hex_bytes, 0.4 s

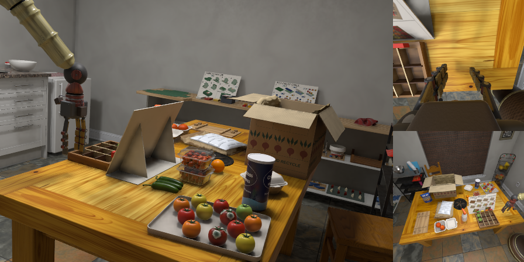R -428 407 1291, -1 100 -1, -42 -1 -91, 62. Base. Camera 1302, 2 22 97, 99 -11 0

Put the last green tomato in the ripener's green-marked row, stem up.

8037FF8028008008008825897097F8
